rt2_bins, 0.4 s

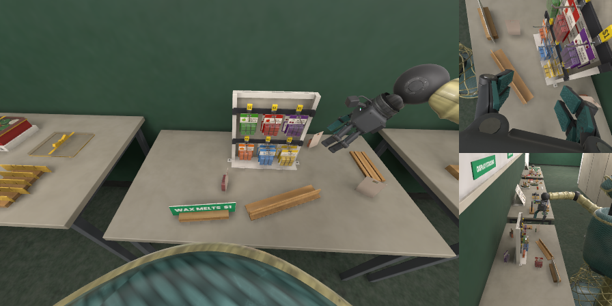R 683 -2 316, -1 46 -89, 100 3 0, 87. Base. Head 33 45. Camera 118 44 688, 59 39 -71, 55 -84 0

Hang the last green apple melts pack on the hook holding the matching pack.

0 169 69 107 121 129 196 57 128 128 128 128 128
